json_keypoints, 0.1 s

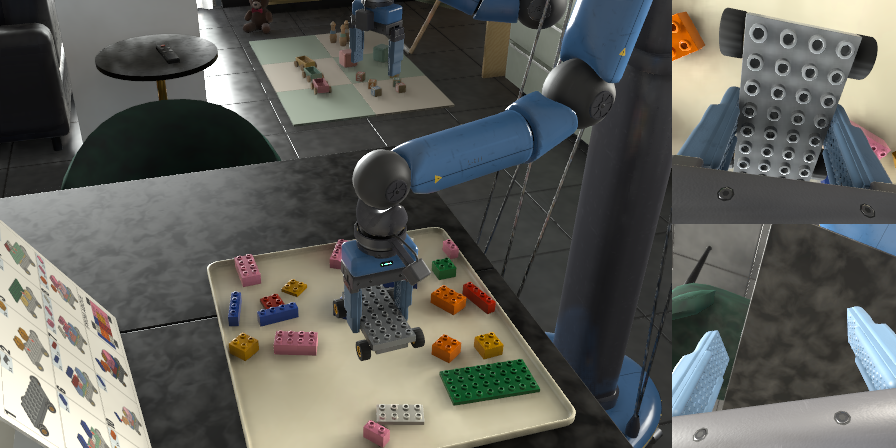R 283 -328 969, 1 -1 -100, -50 87 -1, 94. L 473 302 835, 1 0 -100, 100 7 1, 62. Base. Camera 747 1131 1542, -21 -82 -53, -97 26 -1
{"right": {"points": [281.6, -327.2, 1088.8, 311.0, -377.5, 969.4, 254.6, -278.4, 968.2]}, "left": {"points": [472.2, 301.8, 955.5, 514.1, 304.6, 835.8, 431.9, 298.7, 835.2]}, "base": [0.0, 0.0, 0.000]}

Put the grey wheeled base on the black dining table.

{"right": {"points": [281.3, -327.4, 1088.8, 310.8, -377.6, 969.4, 254.4, -278.6, 968.3]}, "left": {"points": [472.8, 302.0, 1007.2, 509.4, 304.2, 887.3, 436.9, 299.0, 887.1]}}
